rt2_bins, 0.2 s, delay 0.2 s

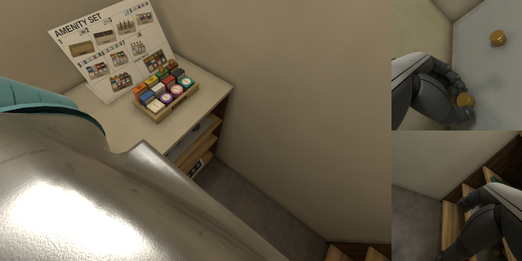R 138 -320 685, 0 0 -100, 88 -48 0, 96, tips 15 -12 123, 21 106 124, 4 106 125. L -459 556 886, -1 0 -100, 40 -92 -1, 30, tips 15 -24 124, 24 -70 125, 6 -69 125. Base. Head 40 58. Camera 97 44 1423, 40 34 -85, 65 -76 0

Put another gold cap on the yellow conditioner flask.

0 128 128 128 128 128 128 0 128 128 128 128 128 128 128 128 128 128 128 128 128 128 128 207 128 127 128 128 130 128 128 128 128 128 128 128 128 128
